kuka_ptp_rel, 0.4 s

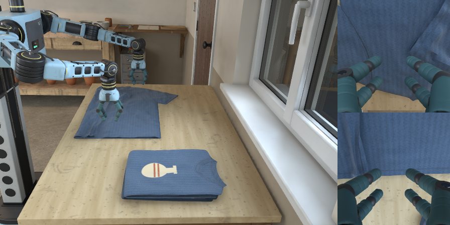R joints 71 53 -85 96 77 -81 44, 483 -250 878, 1 0 -100, 100 -1 1, 35, tips 19 -26 131, 19 26 131, -19 26 131, -19 -26 131. L joints 71 33 -78 62 75 -84 28, 581 247 878, 1 0 -100, -100 0 -1, 35, tips 19 25 131, 19 -25 131, -19 -26 131, -19 26 131. Torso joints 720. Base. Camera 675 -1455 1450, 5 91 -41, 100 -4 3

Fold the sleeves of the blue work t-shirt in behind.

R: PTP_REL {A1 0.04, A2 0.53, A3 0.03, A4 0.98, A5 -0.12, A6 -0.03, A7 0.45}
L: PTP_REL {A1 -0.05, A2 0.83, A3 0.05, A4 1.54, A5 -0.05, A6 -0.10, A7 0.69}
L: GRIP(34.5)
SET_base({forward 72.7, left 0.5, turn_left 0.13})
